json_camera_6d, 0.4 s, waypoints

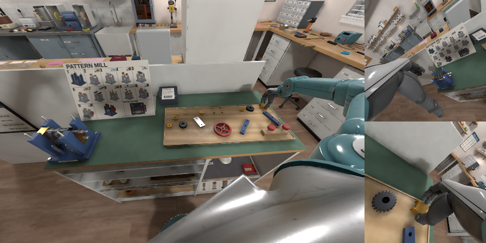R 506 -107 746, 0 67 74, 24 -72 65, 38, tips 15 20 124, 24 73 126, 7 74 126. L -375 -43 118, 0 67 74, 50 64 -58, 96, tips 15 12 123, 21 -106 124, 4 -106 125. Base. Head -30 48. Camera 1381, 0 -67 -74
{"right": {"position": [0.506, -0.107, 0.746], "rotation": [-0.971, -0.178, 0.160, 0.239, -0.718, 0.653], "gripper": 0.038, "thumb": [0.015, 0.020, 0.124], "index": [0.024, 0.073, 0.126], "middle": [0.007, 0.074, 0.126]}, "left": {"position": [-0.375, -0.043, 0.118], "rotation": [0.866, -0.371, 0.335, 0.500, 0.642, -0.581], "gripper": 0.096, "thumb": [0.015, 0.012, 0.123], "index": [0.021, -0.106, 0.124], "middle": [0.004, -0.106, 0.125]}, "base": [0.000, 0.000, 0.000], "head": [-0.523, 0.836]}

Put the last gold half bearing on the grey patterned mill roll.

{"right": {"position": [0.506, -0.103, 0.750], "rotation": [-0.971, -0.178, 0.160, 0.240, -0.719, 0.653], "gripper": 0.038, "thumb": [0.015, 0.021, 0.124], "index": [0.024, 0.073, 0.126], "middle": [0.007, 0.074, 0.125]}, "left": {"position": [-0.375, -0.043, 0.118], "rotation": [0.866, -0.372, 0.335, 0.500, 0.642, -0.581], "gripper": 0.096, "thumb": [0.015, 0.012, 0.123], "index": [0.021, -0.106, 0.124], "middle": [0.004, -0.106, 0.125]}, "base": [0.000, 0.000, 0.000], "head": [-0.523, 0.836]}
